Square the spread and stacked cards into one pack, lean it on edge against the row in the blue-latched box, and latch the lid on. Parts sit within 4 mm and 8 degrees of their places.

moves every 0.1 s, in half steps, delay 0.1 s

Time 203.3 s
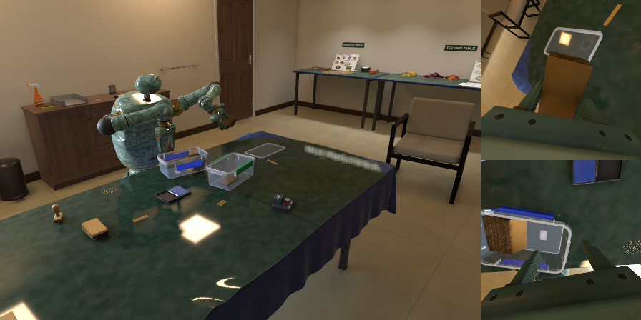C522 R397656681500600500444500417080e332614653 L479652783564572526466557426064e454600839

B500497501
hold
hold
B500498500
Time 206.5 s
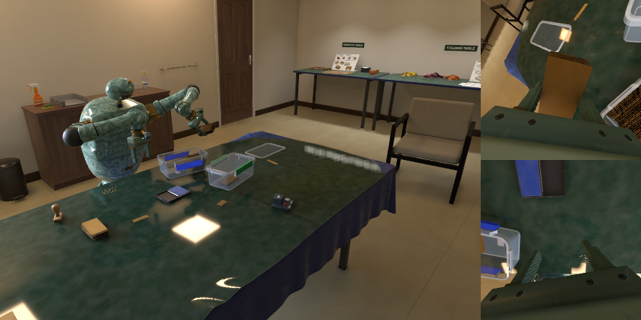C522 R370656639500600500451500413080e306614603 L444651746562572531472557423064e414600798

B500451509
B500461507
B500474504
B500487502
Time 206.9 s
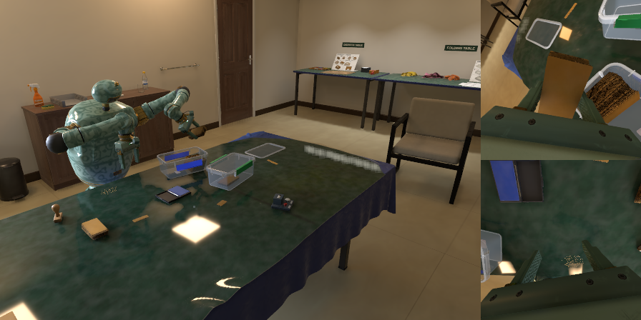C522 R363656626500600501453501412080e301614591 L434651735561572533473558423064e405600788

hold
hold
hold
hold
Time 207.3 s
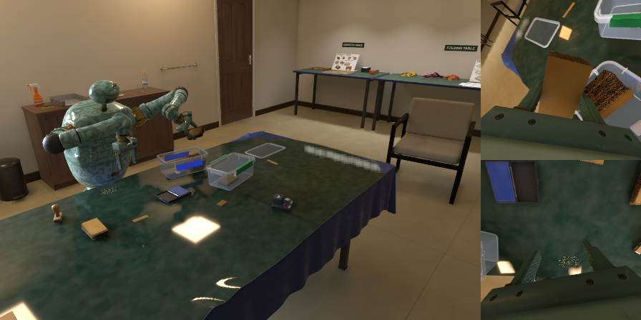C522 R362656624500600500453500412080e300614589 L433652733561572533474557422064e403600786

hold
hold
R490512461500506500495 L469510460506514513500
R481526420500510500500 L438520420513526525500
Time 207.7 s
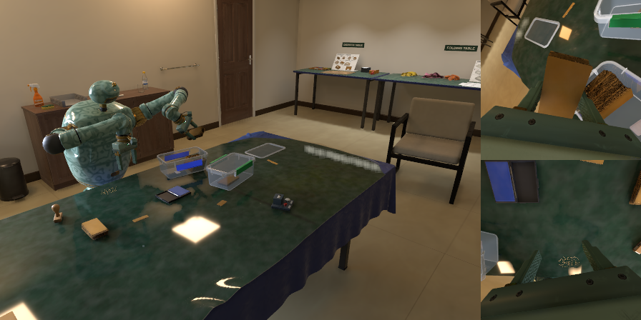C522 R362656624500600500453500412080e300614589 L433652733561572533473557423064e403600786

R474534396500512500500 L424524400517532531500
R475532399500512500500 L424526400514536532500e512498403
R476530401498514499500 L423526402512538532500e511508406
R478530404498514499500 L423526402511538531500e509518410
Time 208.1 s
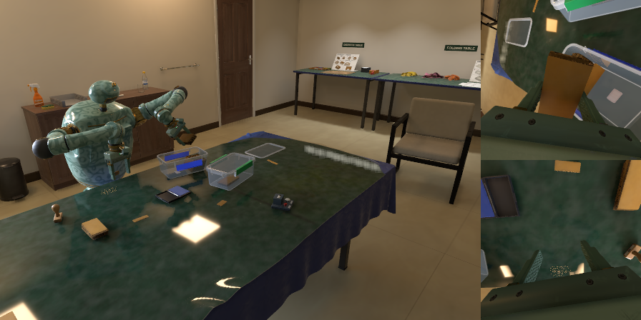C522 R358662605500600501446501416075e289618585 L419656714552580528447557437064e405596768

R476532401500512500500 L422526400509538530500e504524406
R476532401500512500500 L423526402509538530500e499530409
R476534401497514501500 L423526402507540530500e495538408
R476532401497514501500 L424524400506542527500
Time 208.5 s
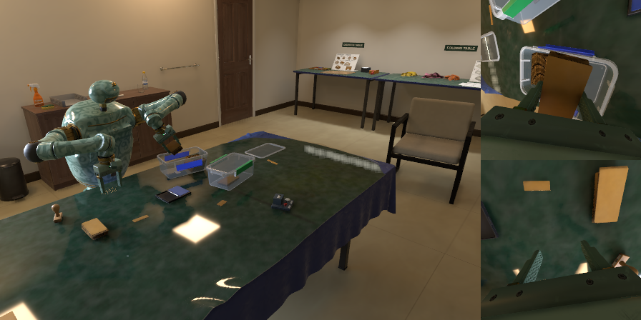C522 R353669584500600501439501421075e281622583 L404662694541589522421546460064e406600748

R476528401498512499500 L422524400504542527500
R476530401498512499500 L423524402502542526500
R478532402498512499500 L426524401500542525500e477560418
R480530409498512499500 L424524400498542525500e471566418
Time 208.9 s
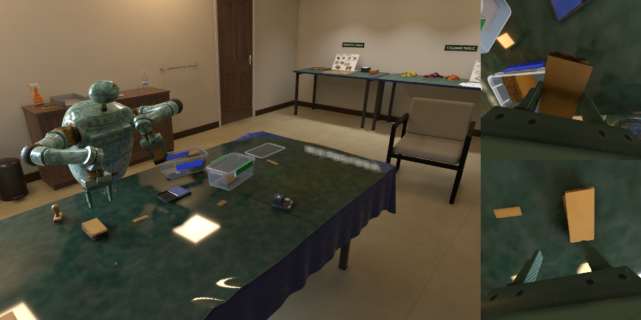C522 R348676563500600501431501427075e279625582 L388667673529595516406531488064e402609729

R488516443 L424524400498544525500e463566422
R494504479 L422524400497544522500e452564423
L422522400495544521500
L424522400491544520500
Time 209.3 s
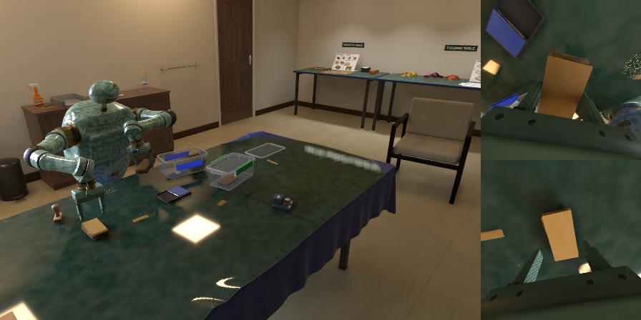C522 R346681550500600501427501431075e280626582 L373672651515598509402513518064e394622712

L427526404489546520500
L434536414490542518500
L453562440492528512500
L475584468
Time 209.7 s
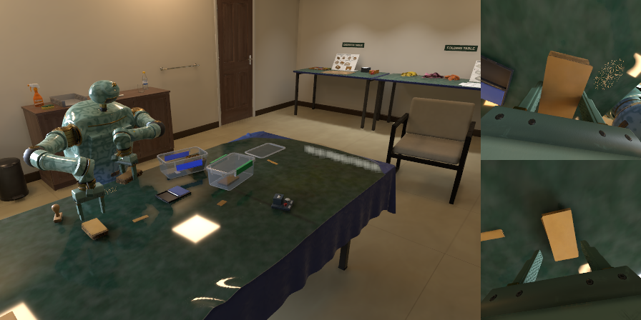C522 R346681550500600500427500431075e280626582 L358679631502600502412501547064e380634698

L491588489
L499574497497500501500
L500550500
L502528501
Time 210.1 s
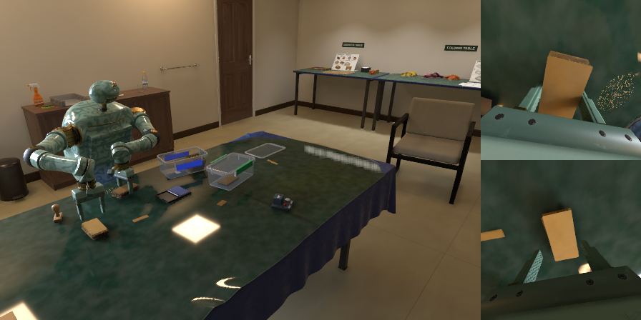C522 R346681550500600500427500431075e280626582 L354696627500600500414500552064e375645696

L500512500
L499504502
hold
hold
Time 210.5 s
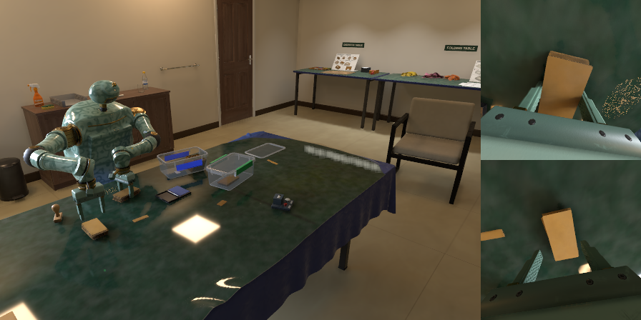C522 R346681550500600500427500431075e280626582 L354699627500600500414500552064e374648697

L500498500
L500496500
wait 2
L499498502
hold
R500504500500502500515
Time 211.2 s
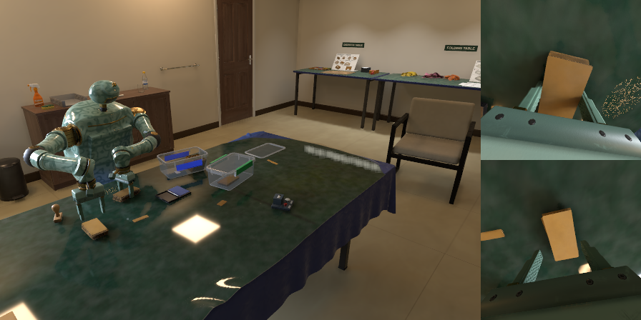C522 R346681550500600500428500431075e280626582 L354699627500600500414500552064e374648697

R499534497
R497566497
R497574497
R500562500
